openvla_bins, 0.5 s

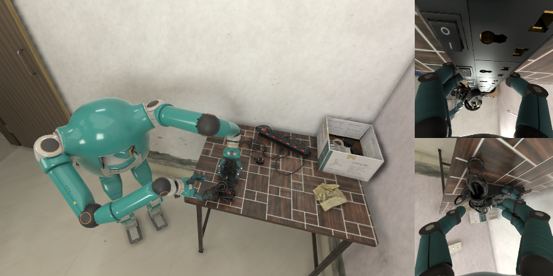R -7 227 1035, 73 16 67, -37 -73 58, 66, tips 0 -42 146, 12 41 147, -12 41 147. L 113 194 1175, -11 99 4, 99 11 -12, 62, tips 0 40 145, 12 -39 146, -12 -39 146. Camera 972, 0 -73 -68

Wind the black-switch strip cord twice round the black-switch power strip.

149 128 120 158 148 162 200 128 115 128 128 141 128 128 141 128 128 128 128 128 128 128 95 128 128 128 128 128 128 128 128 128
